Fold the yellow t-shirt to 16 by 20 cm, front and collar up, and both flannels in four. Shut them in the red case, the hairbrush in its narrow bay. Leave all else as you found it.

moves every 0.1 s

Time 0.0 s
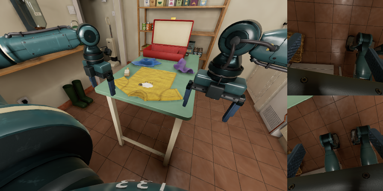C538 R548567314500600500583500445110e599521259 L455570352500600501584500445110e392526311 E533538

hold
E490503
E466512
E432523
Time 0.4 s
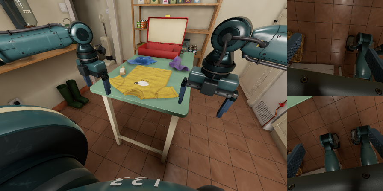C540 R542567317500600500587500451110e597521266 L446570349500600501587500451110e387526303 E529539

E399535
E377542
E371545
E381541
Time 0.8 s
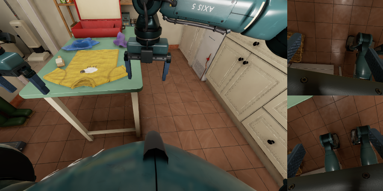C549 R495564329500600500600500499110e568518311 L397567311500600501600500499110e366523243 E501549

E408532
E444519
hold
hold
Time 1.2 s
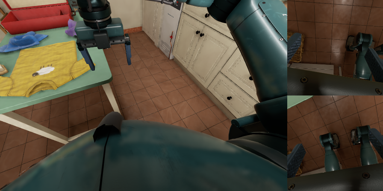C554 R471562326500600500597500524110e546516327 L380565284500600501597500524110e368521210 E486554

hold
hold
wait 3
R500497500e500497500 L500497500e500497500
R500492500e500492500 L500492500e500492500
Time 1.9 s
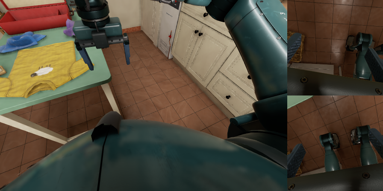C555 R471562326500600500597500524110e546517327 L380565283500600501597500525110e368521209 E486554

R500485500e500485500 L500486500e500486500
R500481500e500481500 L500481500e500481500
R500476500e500478500 L500476500e500477500
R500473500e500476499 L500472500e501473500
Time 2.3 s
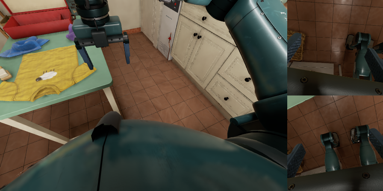C555 R471562326500600500597500524110e546516327 L380565283500600501597500525110e368521209 E486554

R500475500e500477499 L500475500e501475500
R500480500e500480500 L500480500e500480500
R500481500e500480500 L500482500e499481500
R500480500e500479500 L500480500e500480500
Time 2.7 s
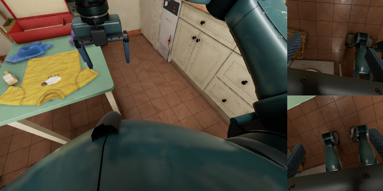C555 R471561326500600500597500524110e546517327 L380564283500600501597500525110e368521209 E486554

R500480500e500480500 L500480500e500480500
R500479500e500480500 L500479500e500480500
R500480500e500480500 L500480500e500480500
R500480500e500479500 L500480500e500479500
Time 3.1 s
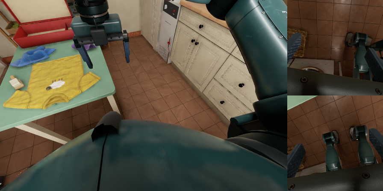C555 R471560326500600500597500524110e545515327 L380563283500600501597500525110e368520209 E486554

R500479500e500479500 L500479500e500479500
R500480500e500480500 L500480500e500480500
R500481500e500481500 L500481500e500481500
R500481500e500481500 L500481500e500481500
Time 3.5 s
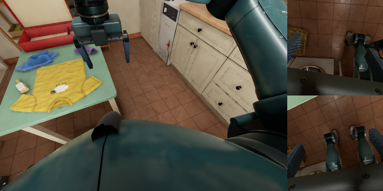C555 R471561326500600500597500524110e546516327 L380563283500600501597500525110e368521209 E486554

R500481500e500481500 L500481500e500481500
R500481500e500481500 L500481500e500481500
R500482500e500481500 L500481500e500481500
R500481500e500481500 L500481500e500481500
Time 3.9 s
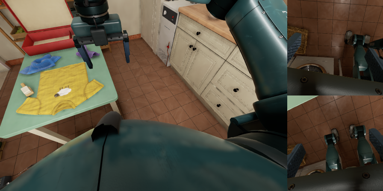C555 R471561326500600500597500524110e545516327 L380563283500600501597500525110e368521209 E486554

R500482500e500481500 L500482500e500482500
R500485500e500483501 L500486500e499484500
R500491500e500487501 L500491500e499489500
hold
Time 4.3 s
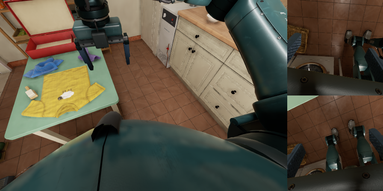C554 R471562326500600500597500524110e546516327 L380565283500600500597500525110e368521209 E486554

hold
hold
hold
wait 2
B502497500
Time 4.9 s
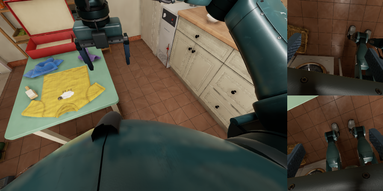C555 R471562326500600500597500524110e546516327 L380565283500600501597500525110e368521209 E486554

B504493500
B507488500
B510483500
B513478500
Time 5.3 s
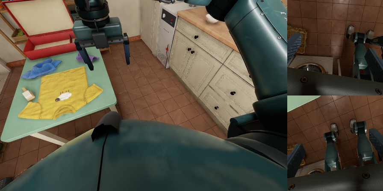C554 R471562326500600500597500524110e546516327 L380565283500600501597500525110e368521209 E486554

B515475500
B517471500
B519468500
B520465501
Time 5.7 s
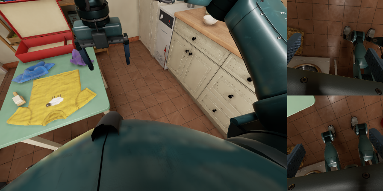C554 R471562326500600500597500524110e546516327 L380565283500600501597500525110e368521209 E486554

B521464501
B522463500
B523462500
B523462500
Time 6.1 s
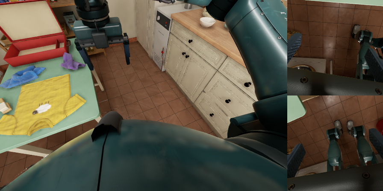C554 R471562326500600500597500524110e546516327 L380565283500600501597500525110e368521209 E486554

B522462500
B521464500
B521466501
B519468501
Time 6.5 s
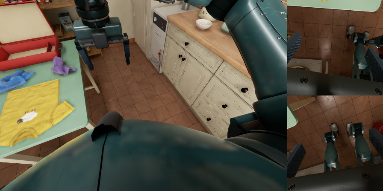C555 R471562326500600500597500524110e547516328 L380565283500600501597500525110e369521211 E486554

B517471500
B515475500
B513478500
B510482500
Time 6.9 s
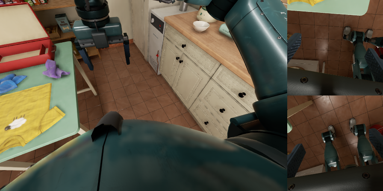C555 R471562326500600500597500524110e546516327 L380565283500600501597500525110e368521209 E486554

B508487500
B505492500
hold
B505499500
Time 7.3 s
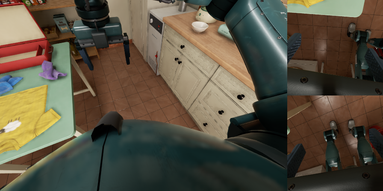C555 R471562326500600500597500524110e546516327 L380565283500600500597500525110e368521209 E486554

B515498500
B526495500
B537492500
B546490501
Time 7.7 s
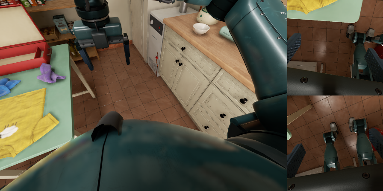C554 R471562326500600500597500524110e546516327 L380565283500600501597500525110e368521209 E486554

B554489501
B559488501
B563487500
B567487500
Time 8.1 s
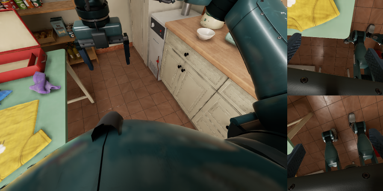C554 R471562326500600500597500524110e546516327 L380565283500600501597500525110e368521209 E486554

B567487501
B567487501
B564487501
B560488500
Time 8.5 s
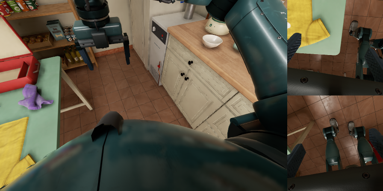C555 R471562326500600500597500524110e545516330 L380565283500600501597500525110e368521213 E486554

B553489500
R500499499 B546491501
B537492501
B527494500
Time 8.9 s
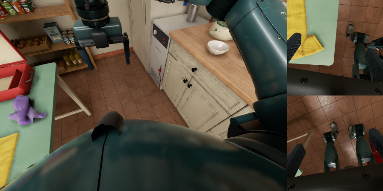C555 R471562326500600500597500524110e546516326 L380565283500600500597500525110e368521209 E486554

B516497500
B507499501
B504497506
B507493516
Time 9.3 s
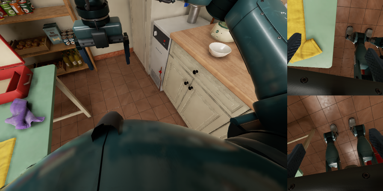C554 R471562326500600500597500524110e546516327 L380565283500600501597500525110e368521209 E486554

B513488527
B519483538
B524479548
B529475557
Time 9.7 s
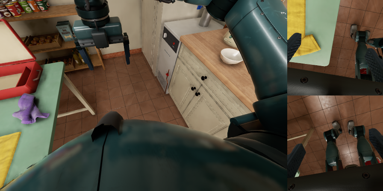C554 R471562326500600500597500524110e546516327 L380565283500600501597500525110e368521209 E486554

B533472564
B536470570
B538469576
B540467579
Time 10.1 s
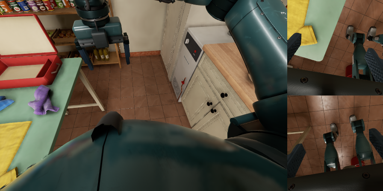C555 R471562326500600500597500524110e544516330 L380565283500600501597500525110e370521208 E486554

B541466581
B541466581
B541467580
B539468577
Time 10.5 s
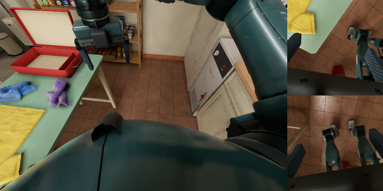C555 R471562326500600500597500524110e545516327 L380565283500600501597500525110e368521209 E486554

B537469573
B534471568
B531475561
B526478552
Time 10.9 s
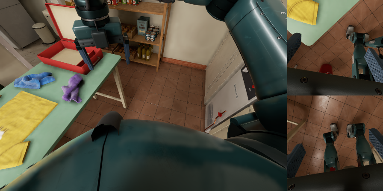C555 R471562326500600500597500524110e544516329 L380565283500600501597500525110e369521208 E486554

B521481543
B516485533
B511490523
B506495512
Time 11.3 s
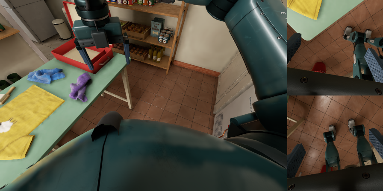C555 R471562326500600500597500524110e545516327 L380565283500600501597500525110e368521209 E486554

hold
hold
hold
hold
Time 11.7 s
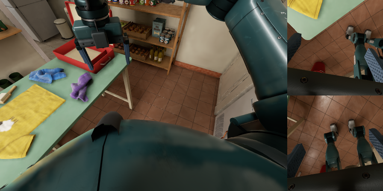C554 R471562326500600500597500524110e546516327 L380565283500600501597500525110e368521209 E486554

hold
E509499
E532495
E565490
E598485
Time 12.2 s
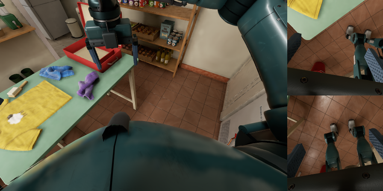C554 R477562327500600500598500518110e552516323 L383565291500600501598500518110e366521218 E490554

E624481
E638479
E638479
E624482
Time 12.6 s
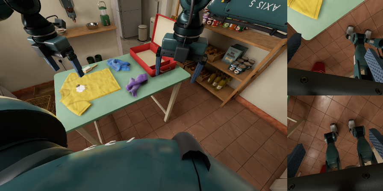C549 R533564323500600500592500460110e592517278 L434567344500600501592500461110e380522293 E523549

E597486
E560491
hold
hold
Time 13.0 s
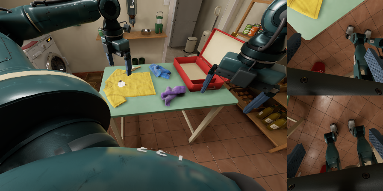C546 R560565306500600500574500432110e602518244 L474568358500600501574500433110e406523328 E542546

hold
hold
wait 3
B504502507
B511505520
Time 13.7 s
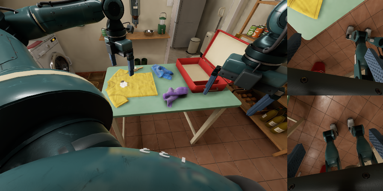C546 R561565305500600501573500432110e602518243 L476567359500600501573500432110e407523329 E543546

B521508536
B529512550
B535515561
B539517568
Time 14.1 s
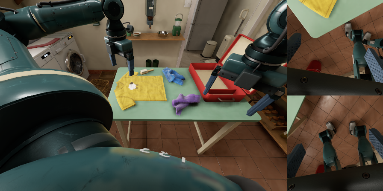C546 R561565305500600500573500432110e602518243 L476568359500600501573500432110e407523329 E543546

B541518573
B541518573
B539517570
B536515564
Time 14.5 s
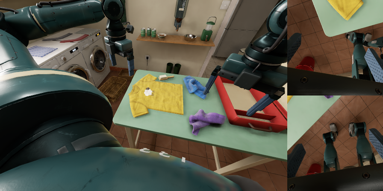C546 R561565305500600500573500432110e602518243 L476568359500600500573500432110e407524329 E543546

B531513554
B523510541
B515506526
B506502511
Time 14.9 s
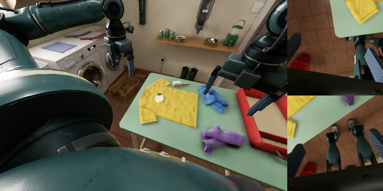C546 R561565305500600500573500432110e602518242 L476568358501600500573500432110e407523328 E543546

hold
B500500501
B502501503
B504501506
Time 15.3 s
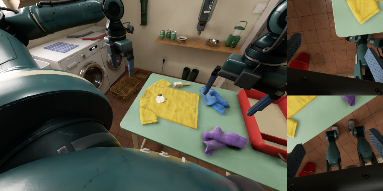C546 R561565305500600500573500432110e602518243 L476568359500600501573500432110e407523329 E543546

B504502507
B505502509
B506502510
B507502511
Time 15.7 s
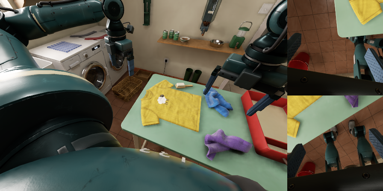C546 R561565305500600500573500432110e602518243 L476568359500600501573500432110e407523329 E543546

B507503512
B507503513
B508503514
B509503515
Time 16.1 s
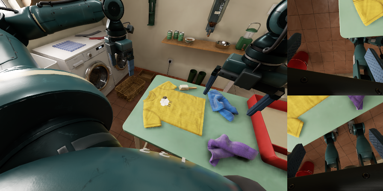C546 R561565305500600500573500432110e602518244 L476568359500600501573500432110e407523329 E543546

B509504516
B510504517
B510504517
B510503517
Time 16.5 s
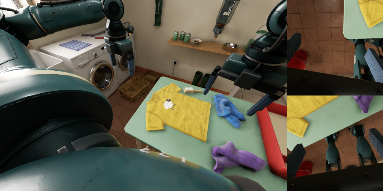C546 R561565305500600500573500432110e602518243 L476568359500600501573500432110e407523329 E543546

B510504518
B510504518
B510504518
B510504518
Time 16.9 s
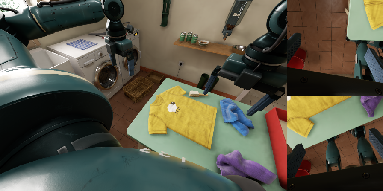C546 R561565305500600500573500432110e602518243 L476568359500600501573500432110e407523329 E543546

B511504517
B510504517
B510503516
B509503516
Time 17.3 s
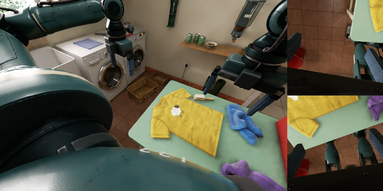C546 R561565305500600500573500432110e602518243 L476568359500600501573500432110e407523329 E543546

B509503515
B508503514
B507503513
B507503512
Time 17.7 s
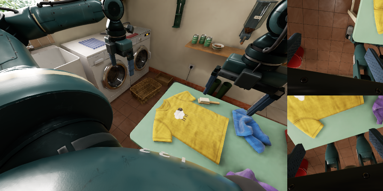C546 R561565305500600500573500432110e602518243 L476568359500600501573500432110e407523329 E543546

B506502511
B505502509
B504502508
B504502507
